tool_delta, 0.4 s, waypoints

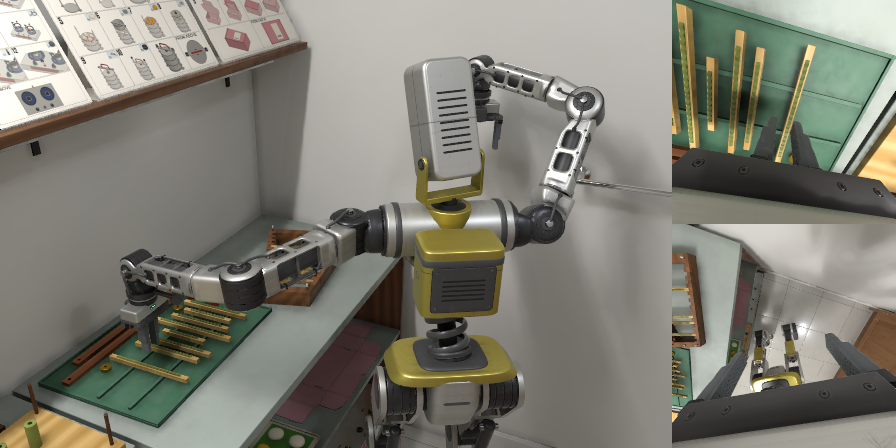R 370 526 1634, 0 100 0, 100 0 7, 110. L -447 871 1217, 0 100 1, -40 1 -92, 21. Base. Camera 960, 0 42 91, 100 1 0

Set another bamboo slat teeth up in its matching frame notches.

R500500500 L496516529499500500500
